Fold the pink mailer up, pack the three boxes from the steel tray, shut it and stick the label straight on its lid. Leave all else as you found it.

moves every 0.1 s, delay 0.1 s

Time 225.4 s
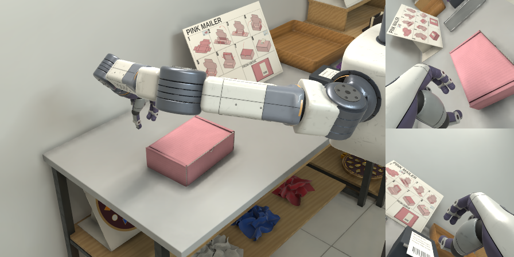C533 R650701669436557551455418535029t515525624i523569625m506569626r490540566l479539560e684619650 L465700568499600501443500418040t515481624i523426625m506426625r490460567l479461560e494631486

R501544502511500515500e543572492
R502542503512500515500m500499500
R498538503511500513500t500504500i500498500m500497499r500500499l500500499
R495533504509500511500t500502500m500498500l499500500
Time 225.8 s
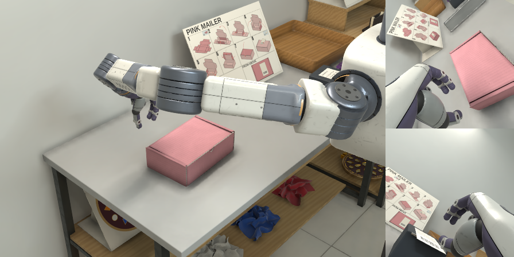C533 R650716670426535558473406522029t515525624i523569625m506568625r490540566l479539560e698647647 L465700568499600501443500418040t515481624i523426625m506426625r490460567l479461560e493631486

R490521508505500506500t500503500m500498500l500500499
R486511512t500499500i501500500m500501500l500500501 L500500500
R483504514500501500500t500499500i501500500m500501500
R484504513t500499500r500500501
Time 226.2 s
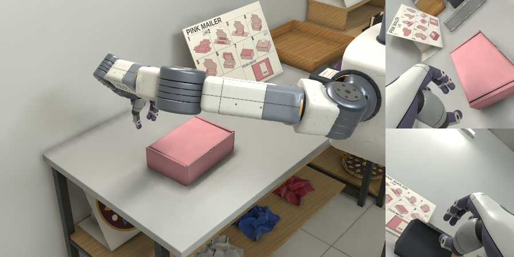C533 R646723674424525559480403516025t515527624i524567625m506567625r490540566l479539559e700657644 L465700568499600501443500418040t515481624i523426625m506426625r490460567l479461560e493631486

R489502508
R496501503
hold
Rt500504500i500495500m500495500
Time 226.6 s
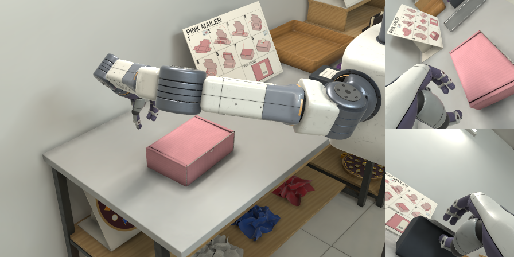C533 R642724677424526560480403516026t515527624i524567625m506567625r490540566l478539560e700658644 L465700568499600501443500418040t515481624i523426625m506426625r490460567l479461560e493631486

hold
Rt500504500i499495500m500495500
Rt500503500i499495500m500495500
Rt500503500i500495500m500495500
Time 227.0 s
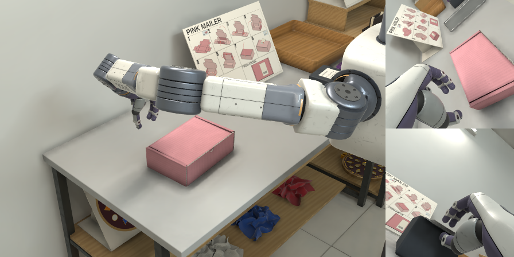C533 R642724677424526560480403516015t515531624i524561625m506561625r490540566l478539560e700658644 L465700568499600501443500418040t515481624i523426625m506426625r490460567l479461560e493631486

Rt500503500i500495500m500495500
Rt500503500i500495500m500495500
Rt500503500i500495500m500495500
Rt500504501i500494500m500495500
